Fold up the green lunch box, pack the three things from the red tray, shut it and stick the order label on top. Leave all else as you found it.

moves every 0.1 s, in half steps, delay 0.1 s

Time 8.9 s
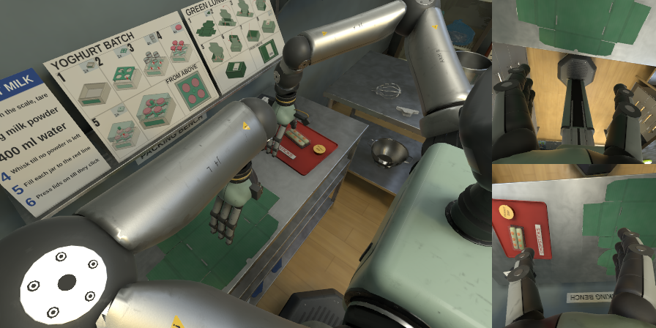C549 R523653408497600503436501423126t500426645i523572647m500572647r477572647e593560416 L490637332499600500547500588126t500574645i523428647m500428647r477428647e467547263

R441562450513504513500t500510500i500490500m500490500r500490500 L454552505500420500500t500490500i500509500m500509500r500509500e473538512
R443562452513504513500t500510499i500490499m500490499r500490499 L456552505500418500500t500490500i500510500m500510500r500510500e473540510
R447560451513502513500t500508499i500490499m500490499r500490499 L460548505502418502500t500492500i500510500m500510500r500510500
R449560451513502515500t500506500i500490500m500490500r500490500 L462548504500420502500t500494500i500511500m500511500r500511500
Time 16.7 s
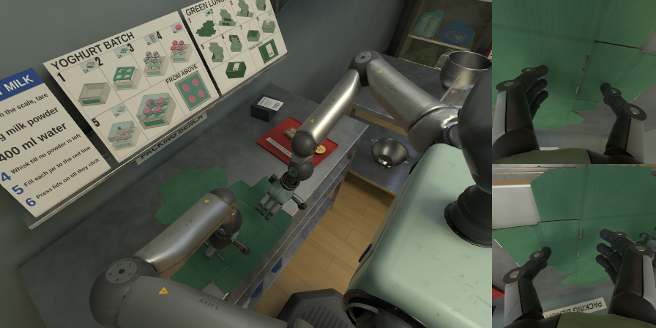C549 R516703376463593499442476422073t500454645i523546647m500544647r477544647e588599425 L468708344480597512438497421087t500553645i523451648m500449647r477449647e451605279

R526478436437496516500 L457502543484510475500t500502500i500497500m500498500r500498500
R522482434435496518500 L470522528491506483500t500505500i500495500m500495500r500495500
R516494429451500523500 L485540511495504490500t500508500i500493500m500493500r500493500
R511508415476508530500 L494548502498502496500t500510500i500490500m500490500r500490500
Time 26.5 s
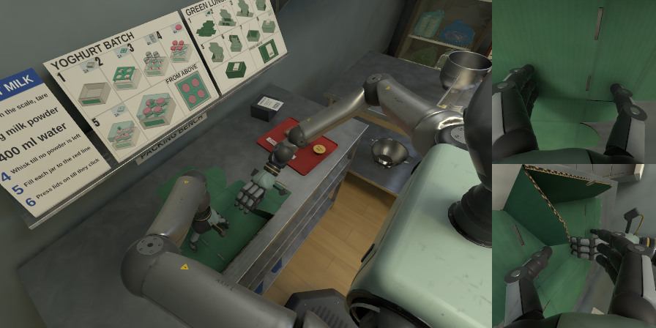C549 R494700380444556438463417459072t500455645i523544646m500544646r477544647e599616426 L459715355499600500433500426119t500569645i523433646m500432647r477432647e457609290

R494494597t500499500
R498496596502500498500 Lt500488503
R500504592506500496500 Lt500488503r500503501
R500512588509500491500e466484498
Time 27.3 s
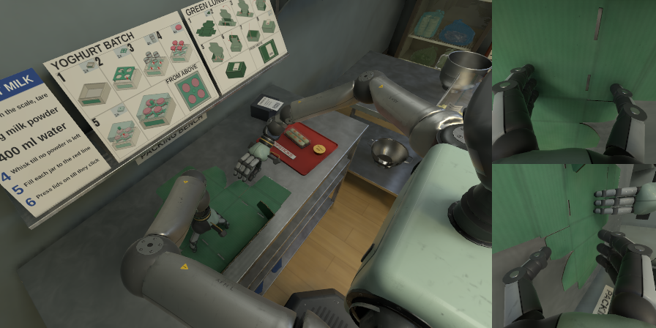C549 R493706412447561441459421455073t500454645i523544646m500544647r477544647e591616425 L459715355500600500433500426119t500569645i523433647m500433647r477433647e457609290

R496510496
Li500506502
hold
hold
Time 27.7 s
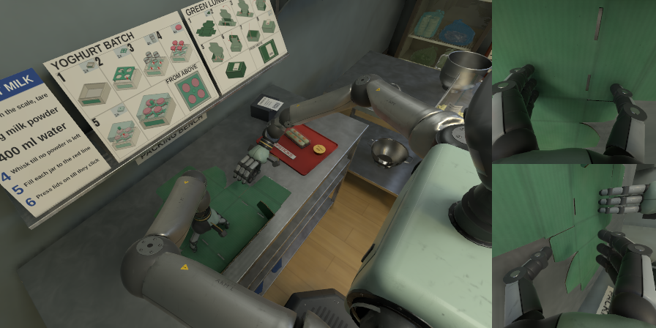C549 R492707412447561441459421454071t500456645i523544646m500544647r477544647e591616424 L459715355500600500433500426119t500569645i523433647m500433647r477433647e457609290

R491504491t500498500
R483504485t500497500 Lm500504501
R479504481 Lt500488504
R481504483
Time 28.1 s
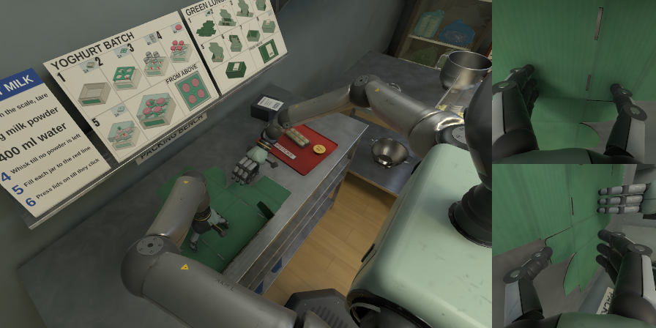C549 R490707410447562442458421454071t500456644i523544646m500544647r477544647e589617424 L459715355500600500433500426119t500569645i523433647m500433647r477433647e457609290

R485504485t500496501
R487506487 Li500505501
Lt500488503
Lr500502500
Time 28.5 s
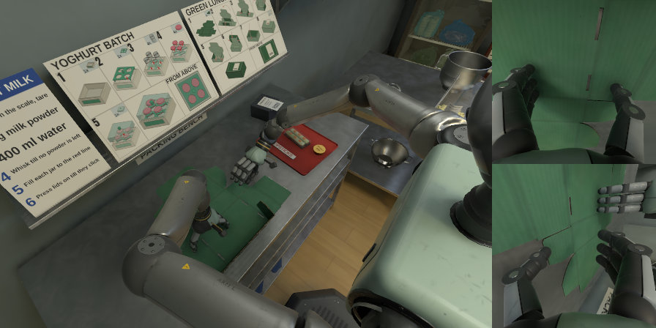C549 R490707410448563442457422454073t500453645i523544646m500544646r477544647e588616424 L459715355499600500433500426118t500569645i523434647m500433647r477433647e457609290

R489506489
R491500491 Lt500489502i500504501r500501500
R494490494t500499501 Lm500503501
R494482494
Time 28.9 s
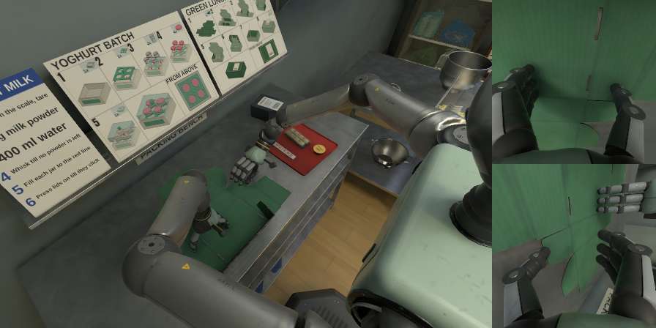C549 R489706409448563442458422454075t500451645i523544646m500544646r477544647e588616424 L459715355499600500433500426119t500569645i523433646m500433647r477433646e457609290

R494474492t500503501 Lm500503501
R491466489 Lt500490503
R485458481t500506500 Li500505502r500502501
R474454470t500507500
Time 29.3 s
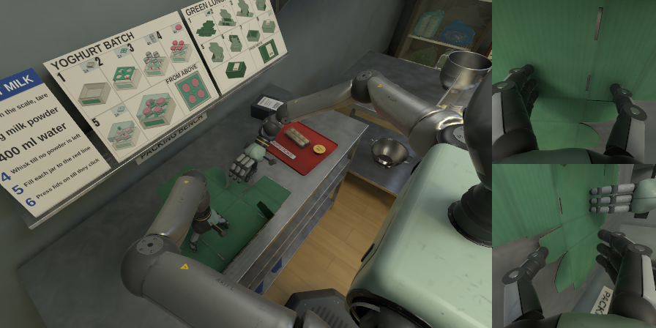C549 R488699408447562442458422454078t500448645i523544646m500544647r477544647e591612425 L459715355499600500433500426119t500569645i523433646m500433646r477433646e457609290

R465456460t500509500
R455464449t500510500e476488498 Lt500490503
R446478439t500510500 Lt500490503r500501501
R440506438496498504500
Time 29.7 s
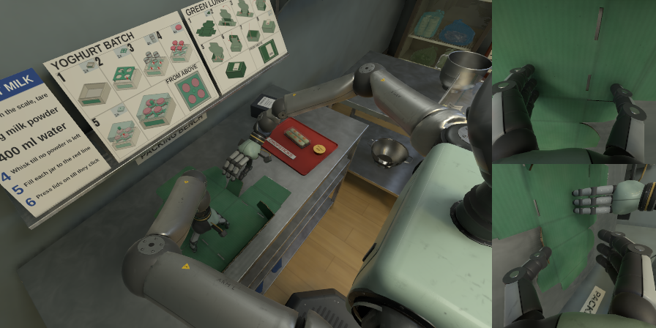C549 R482690401448563442458422453070t500457645i523544646m500544647r477544647e589608425 L459715355500600500433500426119t500569645i523433647m500433647r477433647e457609290

R440528444494498506500 Li500504502
R449542457492498506500t500495501
R460550470494500504500t500491501
R471552482494500504500t500490501 Lt500492502
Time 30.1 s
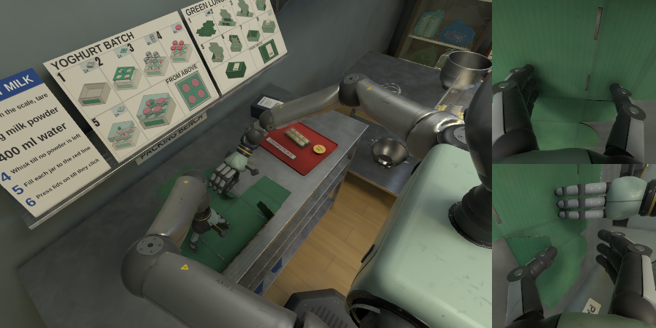C549 R471696391447559439461419456065t500462645i523544646m500544647r477544647e579614422 L458715354499600500433499426118t500568645i523432647m500433647r477432647e457609290

R479544487496500506500t500492500 Li500505501
R490528495t500493500
R498504500t500494500
R509460511 Lt500492502m500502501
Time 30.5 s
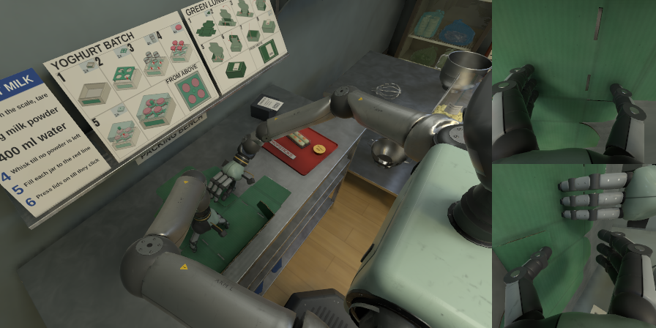C549 R467703389445556438463417458073t500454645i523544646m500544647r477544647e574621418 L459715355499600500433500426118t500569645i523433647m500433647r477433647e457609290

R521426523e538448524 Lr500501500
R540422534t500499500e552442527
R559438538498500498500t500502500
R575458537t500503500 Lt500493502i500504501
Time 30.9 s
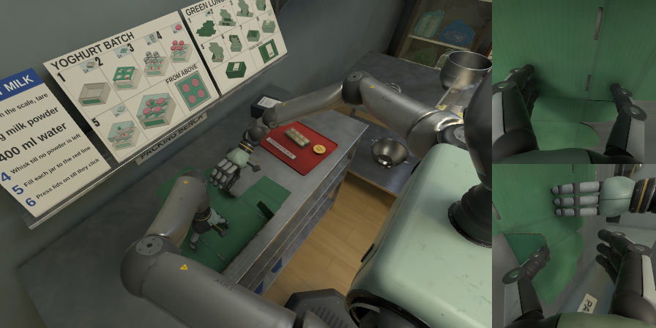C549 R476688396445556438463417458075t500451645i523544646m500544647r477544647e586610424 L459715355500600500433500426118t500569645i523433647m500433647r477433647e457609290

R582478529
R591496520
R597508512
R599516508 Lm500501501
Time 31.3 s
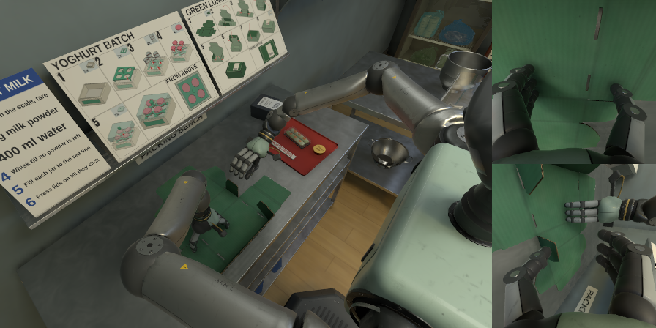C549 R496686401445556438463417458073t500453645i523544646m500544646r477544647e604607427 L459715355500600500433500426118t500569645i523433647m500433647r477433647e457609290

R595522510e570490500
R587534520502498498500e556496496
R576542529506498496500e542504495
R574552535506500494500e530504498
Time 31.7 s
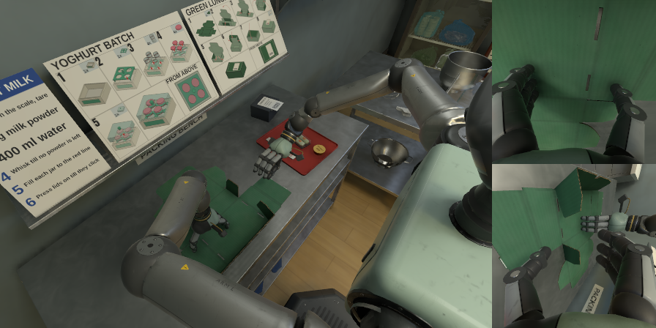C549 R514691405445557439463418457073t500453645i523544646m500544647r477544647e616606427 L459715355500600500433500426118t500569645i523433647m500433647r477433647e457609290

R564556536506500494500
R539556522 Lm500500501
R516554505502500496500
R500538498 Li500503501m500500501
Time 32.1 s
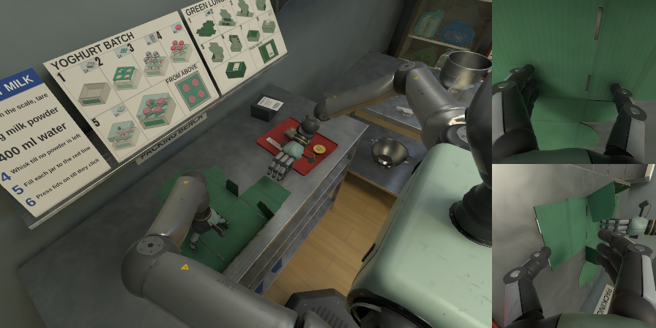C549 R526705411448561441460421454073t500453645i523544646m500544647r477544647e620609426 L459715355500600500433500426118t500569645i523433647m500433647r477433647e457609290

R496522496 Lm500500499r500499500
Lt500494503m500500499r500499500
R498504498t500498500
Rt500497500 Lr500501500
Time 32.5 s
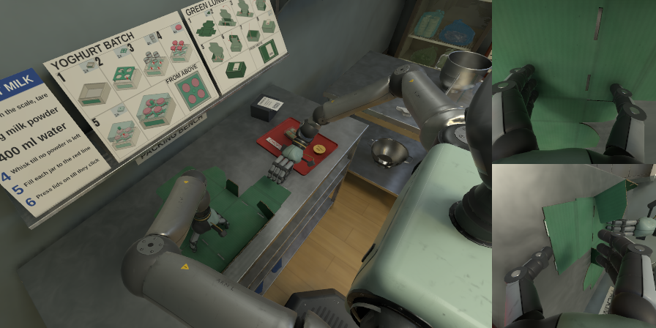C549 R526707411448562441459421454070t500457645i523544646m500544647r477544647e619610426 L459715355500600500433500426118t500569645i523433647m500433646r477432647e457609290

Rt500496500 Lt500494502i500502501
R496502496t500495500
R491502489 Lr500499500
R485502481t500494500 Lt500495501i500501501r500499500
R483504479t500494500 Lr500500501
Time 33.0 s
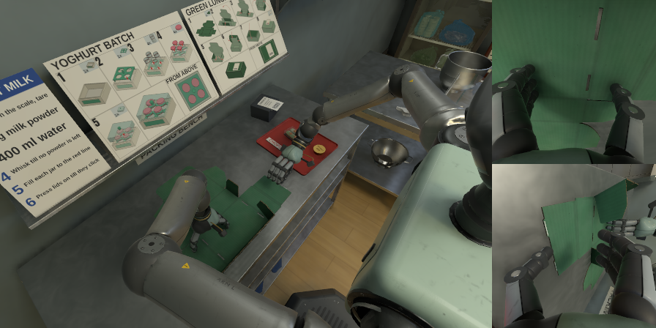C549 R525708411448562441459421454070t500457645i523544646m500544647r477544647e619610426 L459715355500600500433499426118t500569646i523434647m500433646r477433646e457609290

R483504479t500494500 Lr500500501
R485504481t500493500 Li500501501r500501500
hold
Lr500500499
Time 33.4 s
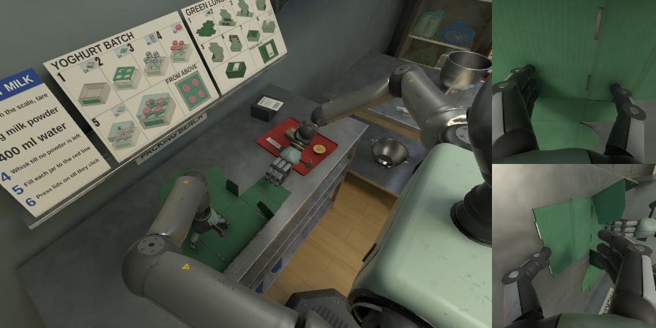C549 R524707408448563442458422453073t500453644i523544646m500544646r477544647e618610426 L459715355500600500433500426119t500569645i523434647m500433646r477433647e457609290

Li500500501
R491506489t500497501
R493500490 Li500499500
R495490492t500498502
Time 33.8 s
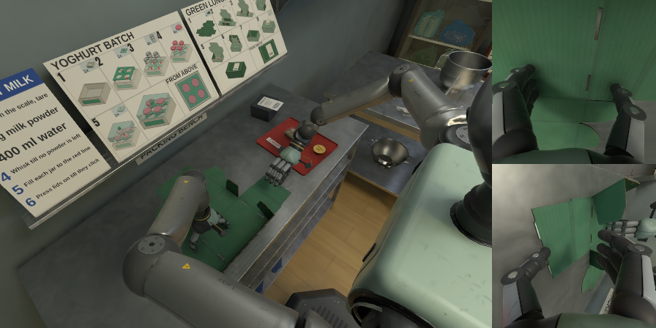C549 R523707408449563442458423453075t500452644i523544646m500544647r477544647e618610426 L459715355500600500433500426118t500569645i523433647m500433646r477433646e457609290

R494480492 Lt500496501
R494472492t500500501i500498500m500498500r500498500
R491464491t500507500 Lm500500501r500500501
R485460485t500511500i500497500m500497500r500497500
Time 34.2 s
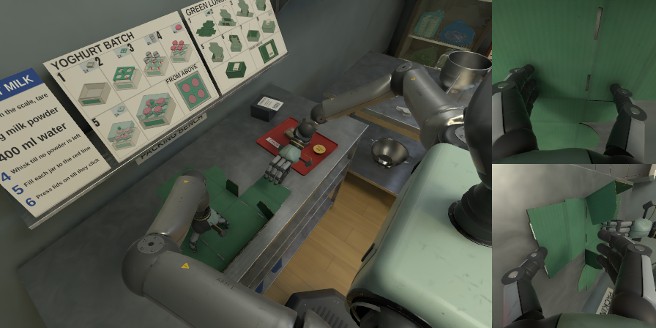C549 R523701407448562442458422453078t500447645i523543646m500543647r477543647e620608426 L459715355500600499433500426119t500569645i523433646m500433646r477432646e457609290

R476456475e500484502
R468456464t500512500i500498500m500498500r500498500e494484502
R459466453t500513500i500497500m500497500r500497500e486492503 Li500499500
R452482445t500514500i500497500m500497500r500497500 Lt500496502
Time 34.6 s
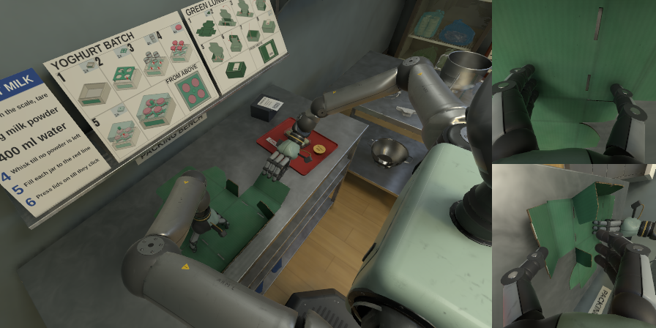C549 R520693404448564443457423453074t500450645i523541647m500541647r477541647e621605426 L459715355500600500433500426119t500569645i523433647m500433647r477433647e457609290

R448502443t500513500i500496500m500496500r500496500
R455520449t500509500i500493500m500492500r500492500 Li500498500m500499500
R465526460t500506500i500490499m500490499r500490499
R478528473t500505500i500489499m500490499r500490499
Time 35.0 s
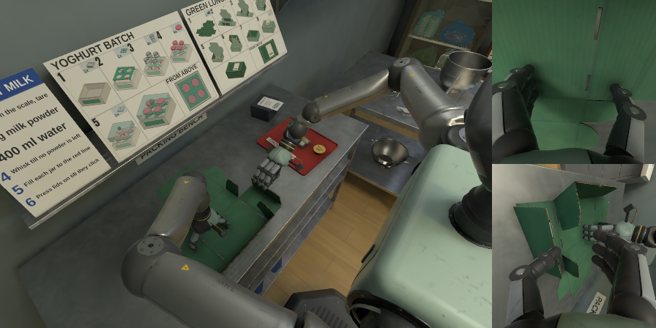C549 R510693393448562441459422453046t500471643i523536647m500535647r477535647e615605427 L458715354499600500433500426118t500569645i523433647m500432647r477432647e457609290

R491524489502500498500t500506499i500490499m500490499r500490499
R504518502508500494500t500506499i500491499m500491499r500491499 Lt500497501r500501500
R515516515513500487500t500506499i500491499m500491499r500491499
R521518523519500481500t500505500i500492499m500492499r500492499
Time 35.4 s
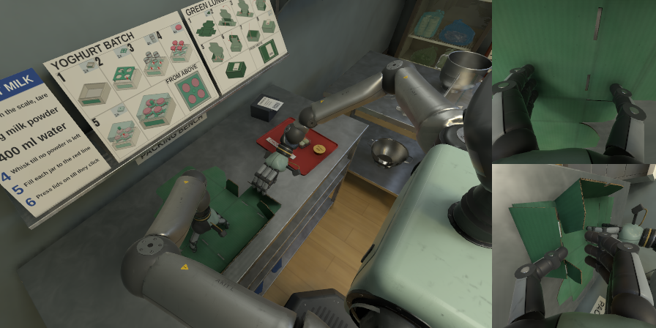C549 R510698393452568445455426449021t500483641i523522645m500522645r477522645e611606427 L458715354499600500433499426118t500569645i523433647m500432647r477432647e457609290

R522520525523500481500t500505499i500493499m500493499r500493499 Lt500498501
R522522527525500478500t500506499i500493499m500493499r500493499e478472499
R522528525525500478500t500502500i500497500m500497500r500497500
R517532521523498479500t500498502i500499501m500499501r500499501 Li500498500
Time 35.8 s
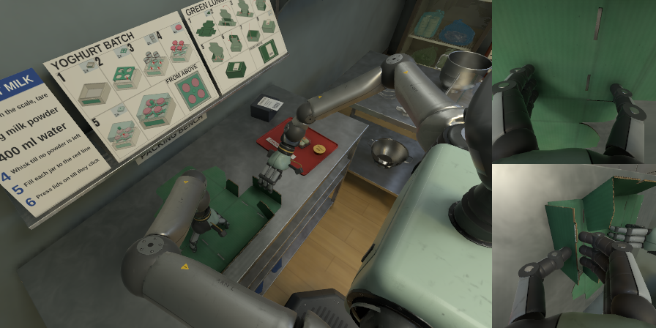C549 R515702399461581456447442439009t500488640i523515644m500515644r477515644e609603427 L459715355500600500433500426119t500569645i523433647m500433647r477433647e457609290

R511522511513500487500t500489505i500505502m500505502r500505502
R500506504506500496500t500488506
Rt500489505
Rt500497502
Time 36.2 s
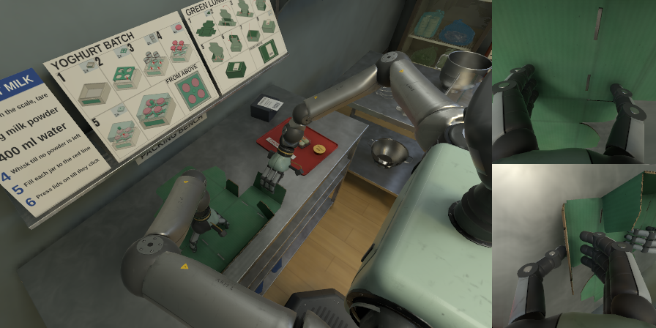C549 R517706401468587463443451434024t500477646i523519646m500518646r477518646e604601427 L459715355500600500433500426119t500569645i523433647m500433647r477433647e457609290

Rt500501500
Rt500504499
R504508506t500505498 Li500497499m500499499
R513518515498500502500t500508498i500499500m500499500r500499500
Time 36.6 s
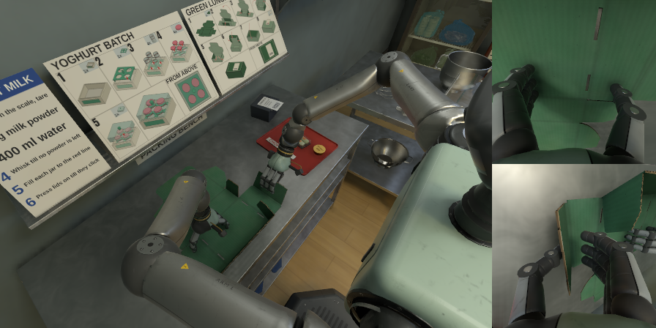C549 R518707402468587463443451434023t500479646i523519646m500519646r477519646e605601427 L459715355500600500433500426119t500569645i523433647m500433647r477433647e457609290

R513518515t500510496i500496499m500496499r500496499
R506510506498500500500t500514494i500493498m500493498r500493498
Rt500501501i500499501m500499501r500499501 Lt500498501
Rt500499502i500498501m500498501r500498501 Lm500500501
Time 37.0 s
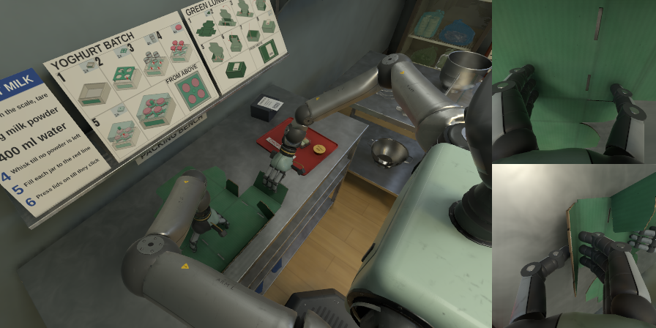C549 R520709404467586462443450435008t500489642i523515645m500514645r477514645e606602427 L459715355500600500433500426119t500569645i523433646m500432646r477433646e457609290

Rt500498503i500498501m500498501r500498501 Li500497500
Rt500502501i500496500m500496500r500496500
Rt500503501i500496500m500496500r500496500 Lm500501500
Rt500504500i500496500m500496500r500496500
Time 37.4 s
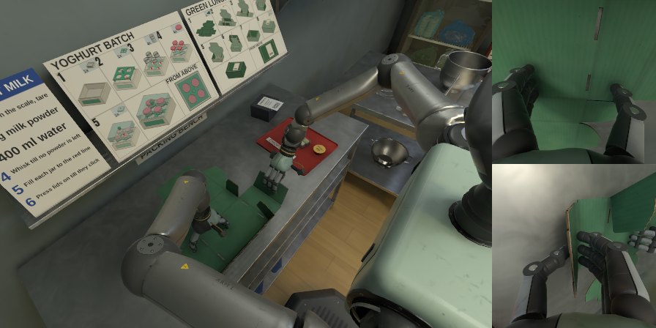C549 R520709403467587462443450435006t500488645i523512646m500512646r477512646e606602427 L459715355500600500433500426120t500569645i523433647m500432647r477433646e457609290

Rt500504500i500496500m500496500r500496500
Rt500504500i500496500m500496500r500496500 Lm500501500
Rt500499500i500495500m500495500r500495500
Rt500501500i500499500m500499500r500499500
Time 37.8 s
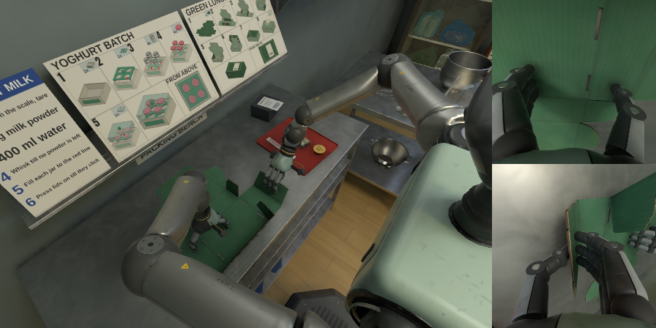C549 R520709403467587462443450435001t500490645i523509647m500509647r477509647e606602427 L459715355500600500433500426119t500569645i523433647m500432646r477433646e457609290

Rt500507497i500498499m500498499r500498499
R498500500t500514493i500496497m500496497r500496497
Rt500517491i500493496m500493496r500493496 Li500496500
Li500496499
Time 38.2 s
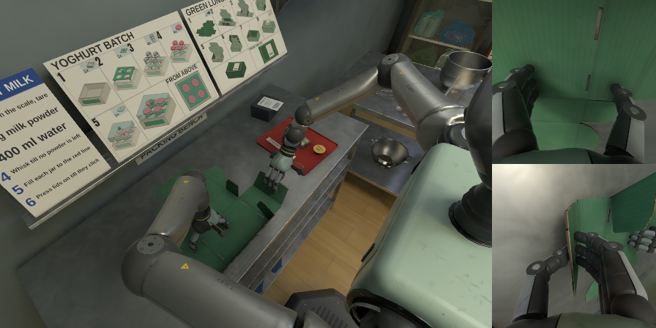C549 R520709404467586462443450435000t500492644i523509646m500508646r477508646e606602427 L459715355500600500433500426119t500569645i523433647m500433646r477433646e457609290

Rt500514493i500492497m500492497
hold
Lr500500501
Lr500500501
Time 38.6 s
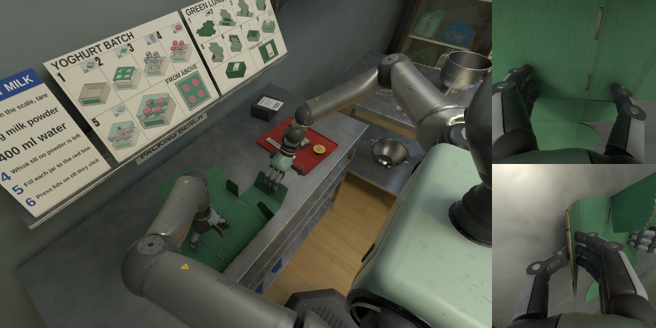C549 R520709403467586462443450435000t500492644i523508646m500508646r477508646e606603427 L459715355499600500433500426119t500570645i523430646m500433646r477433646e457609290

Li500501500
R496492498502500498500 Li500502501m500500501
R494482494506500496500 Lt500497501i500503501
R487468489511500489500
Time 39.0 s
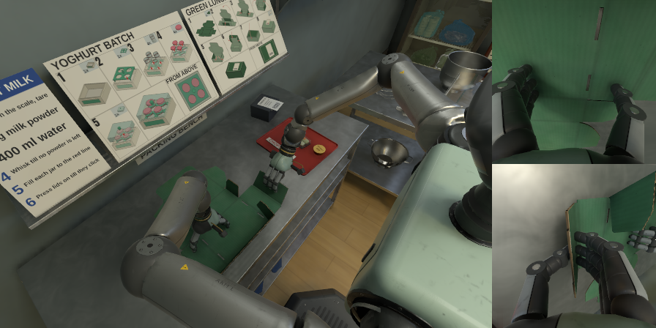C549 R519707403468588464443452434000t500492644i523508646m500508646r477508646e605601427 L459715355499600501433500426119t500570645i523431646m500433647r477433647e457609290

R481454481521500481500 Lm500499500
R472444470527500476500 Li500502500
R461438458530500474500
R451440447530500472500 Li500502500
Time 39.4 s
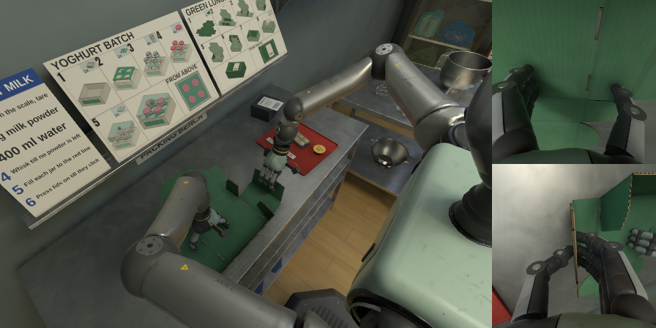C549 R514696397483597481437474427000t500492644i523508646m500508646r477508646e591591425 L459715355499600501433500426119t500570645i523432646m500433647r477433647e457609290

R440448438528500474500 Lt500496501
R444466439525500478500
R453482449519500483500e392474441
R457492457515500487500
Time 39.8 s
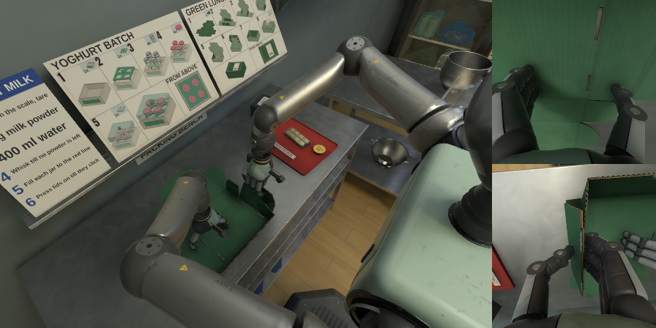C549 R505689386498600498434497425000t500493644i523509646m500508646r477508646e570584417 L459715355499600501433500426119t500569645i523433646m500432647r477433647e457609290

R461496458513500487500t500512494 Li500501501
R476498475t500506497i500496498m500496498r500496498 Lt500496502
R500500500498500500500t500499500i500499500m500499500r500499500 Lr500500499
R524498529492500506500i500501500m500501500r500501500
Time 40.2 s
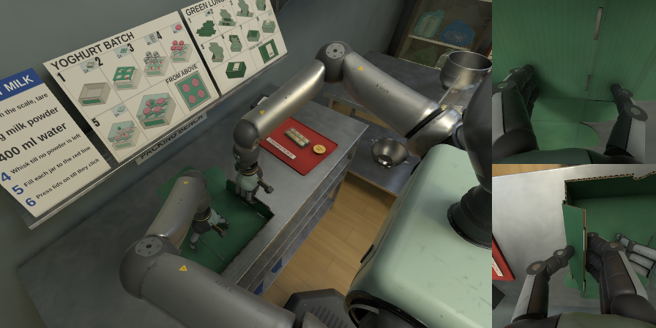C549 R500688380505600505434507425000t500492644i523509647m500509647r477509646e555582407 L459715354499600500433500426119t500569645i523432646m500432647r477432647e457609290

R541498545491500509500t500499500
R541492545493500508500i500501500m500501500r500501500 Li500502501
R528480530t500499500i500502500m500502500r500502500 Lr500500501
R519456523498500502500t500494500i500505500m500505500r500505500e541470513 L503518488
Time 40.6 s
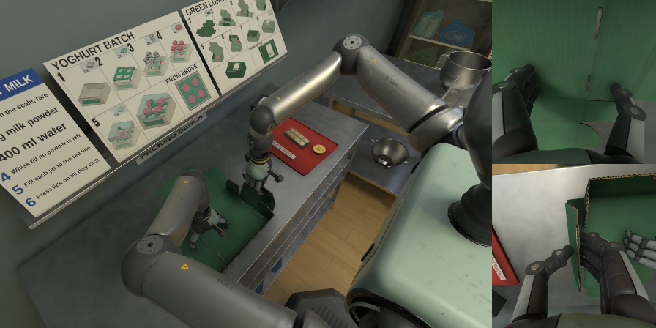C549 R507686389499600500434499425003t500490644i523511647m500511647r477510647e569582416 L459715355500600500433500426119t500569645i523433647m500432647r477432646e457609290

R517430519496500502500t500490501i500508500m500508500r500508500e549458511 L505498482
R500438496496500502500t500488501i500509500m500509500r500509500e522468501 L507474480m500501500
R471470454t500494501i500503500m500504500r500504500e469488482 L505450488t500498501i500501500m500501500
R453498427t500498500e430502466 L496446494506498496500t500499500i500502500m500504500r500503500
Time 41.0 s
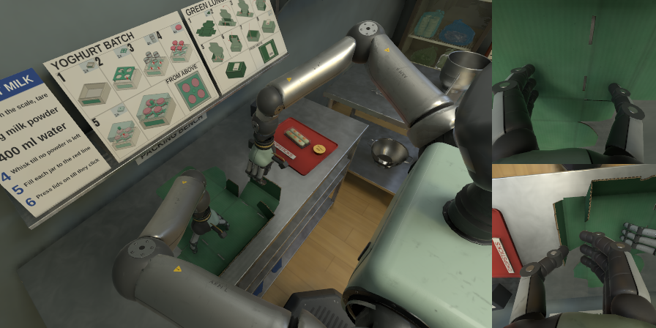C549 R506675388497600497434496425021t500480645i523519647m500519647r477519647e572575415 L459710353500600500432500427116t500566646i523434647m500433647r477432647e455605286

R447516421502500498500i500499500e417512459 L484462493511498489500t500498500i500501500m500502500r500502500
R449528429504500498500t500496500i500503500m500503500r500503500e419520457 L476472494515498487500t500493501i500503501m500504501r500504501
R454536433504500498500e423522453 L476476494515498485500t500500499i500501500m500502500r500501500
R465548446502500498500t500497500 L478478495515498485500t500499498i500503499m500504499r500504499
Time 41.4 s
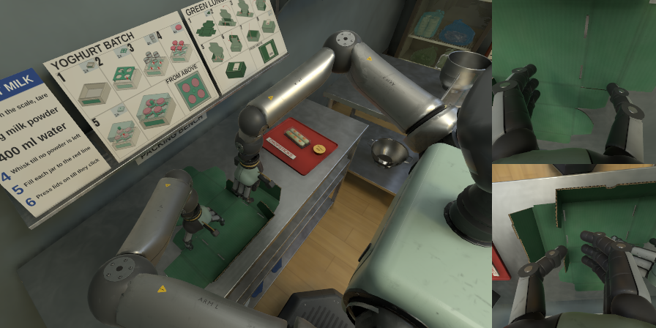C549 R495680372500600500434500425025t500478645i523520647m500520647r477520647e555578406 L455703351509599510434513426108t500562647i523436648m500437647r477436647e451603276

R474566462 L480478495517498487500m500504499r500503499
R482574475t500497500i500503500m500502500r500503500 L478480493519498485500t500498499i500503499m500504500r500504500
R493572486t500494500i500506500m500506500r500506500 L473482492521500481500t500497500i500504500m500505500r500505500
R498568494t500491500i500509500m500509500r500509500 L467486490523500477500t500497500i500505500m500506500r500505500
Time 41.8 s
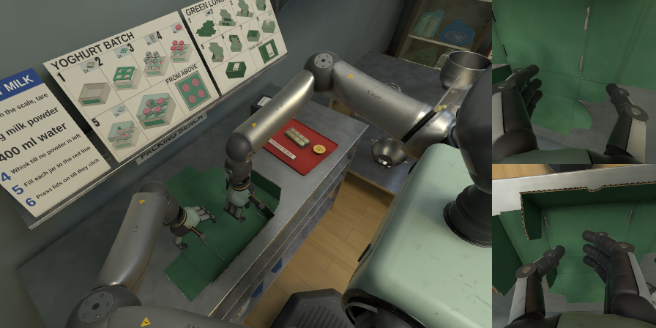C549 R491694366501600500434500425029t500476645i523522647m500522647r477523647e547586401 L450699351519596522437529428103t500562645i523439647m500441646r477440647e448604267

R502564498t500489500i500511500m500511500r500510500 L465490490527500476500t500497500i500505500m500505500r500505500
R504562500t500488500i500511500m500511500r500511500e487540491 L465492490527500476500t500494500i500505500m500506500r500505500
R502560500t500488500i500512500m500511500r500511500e487534491 L465492490527498476500t500497500i500505500r500505500
R502554502t500488500i500512500m500512500r500512500 L465492490527498476500t500495500i500505500m500506500r500505500
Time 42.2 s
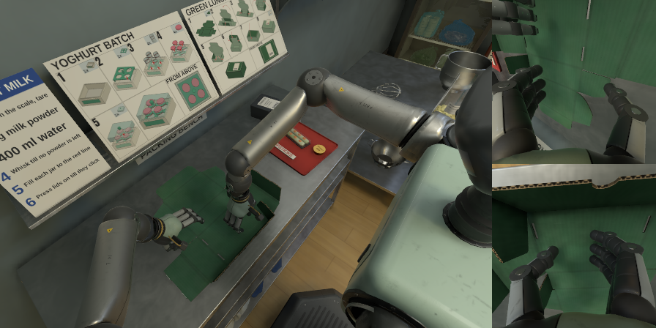C549 R490710365500600500434500425056t500463645i523536647m500536647r477536647e543597399 L442696349537583542446556437091t500557645i523446647m500449646r477447647e447609254

R504550502t500488500i500512500m500512500r500512500 L465492488527500476500t500492500i500505500r500505500
R504536500t500487500i500511500m500512500r500512500 L469508488527500478500t500490500i500505500m500506500r500505500
R506524502t500488500i500512500m500513500r500513500 L471530488525500478500t500492500i500505500r500505500
R506526500t500487500i500513500m500514500r500512500 L481550489517500483500t500499500i500505500r500505500
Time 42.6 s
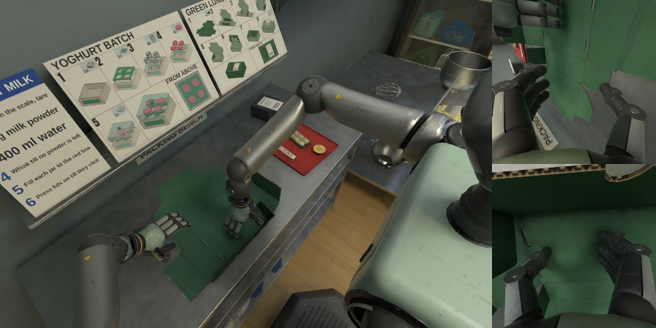C549 R490715365499600499434499425074t500453645i523545647m500544647r477550647e543601398 L435698346550565557457576451077t500549645i523452646m500455646r477453647e448616253

Rt500487499i500515499m500516499r500509499 L494554500510500493500t500499500r500503500
R506526502t500487499i500515499m500513499r500502500 L502542506t500498500
Rt500488499i500516499m500513499r500498500 L504524504t500499500m500501500r500501500
Rt500490499i500512499m500509499 L504512502t500494500i500504500m500504500r500504500
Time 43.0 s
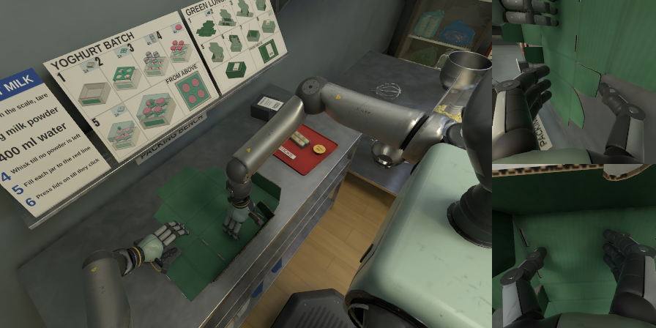C549 R490715365499600499434499425096t500443645i523554646m500557646r477557646e543601398 L434707346552561560459579454074t500547645i523455646m500456646r477455647e449623257

L502504502t500500499i500501500m500500501r500501500
Ri500504500m500496501r500497501 Lt500501500m500499500
Rt500497500i500497501m500493501
Rt500507501i500495501m500495501r500496501 Li500499500r500499500
Rt500516502i500491502m500492502r500493502 L506500508
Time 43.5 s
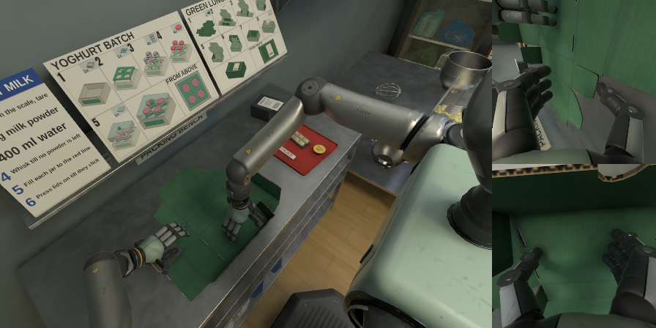C549 R489715365499600500434499425104t500440644i523563646m500561646r477555646e542601398 L434707346552561560459579454071t500545645i523457646m500456647r477457647e450623257

Rt500523501i500487502m500489502r500490501 L513500515
Rt500523501 L517500521t500503500
Rr500489501 L517502523
L517502521500500498500
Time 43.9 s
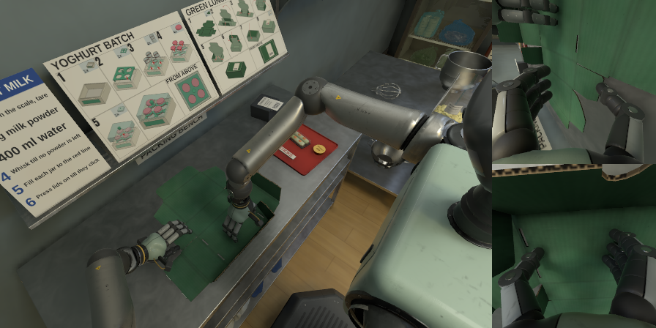C549 R489715365499600500434499425096t500445644i523559646m500559646r477552646e543601398 L436707348551562559459578453073t500546645i523456646m500456646r477456647e450623257

hold
Rt500513501r500495501
Rt500509501i500493501m500494501r500497501 Lt500498501
Rt500504501i500495501m500495501r500499501
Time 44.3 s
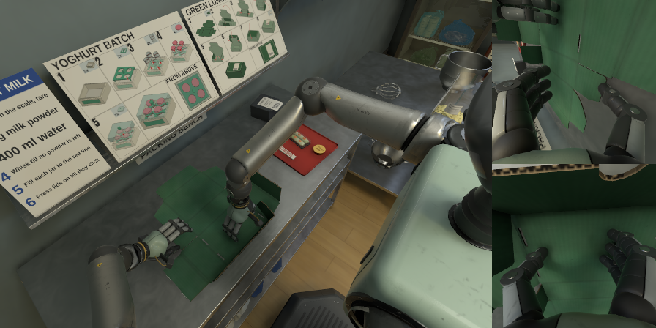C549 R489715365499600500434499425090t500449645i523558646m500557647r477550646e543601398 L436707349551563559459577452075t500549644i523456646m500456646r477456647e450623258

Rt500501501i500496501m500497501r500501501 L511502509t500497501
Rt500500501i500497500m500497500r500502500 L506494506
Rt500499500i500498500m500498500 L506484504t500496501
Rt500498500r500503500 L506476504t500494501
